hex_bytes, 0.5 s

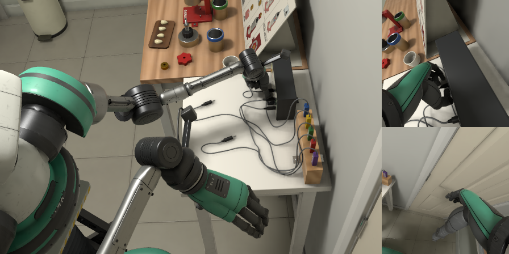R -14 770 368, 0 100 0, 96 0 -27, 96, tips 15 -12 123, 21 106 124, 4 106 125, -13 107 122, -28 104 102. L 122 1137 963, 26 94 -23, 9 -26 -96, 14, tips 17 -27 106, 17 -67 108, 6 -44 74, -10 -40 65, -21 -39 58. Base. Camera 2025, -9 80 59, 99 12 0

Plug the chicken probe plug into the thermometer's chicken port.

8008008008008008000008008008008008008008008008008008008008008008007348C36BD8528207C8DB88008008008008008008008008008017F380D800800800800800800
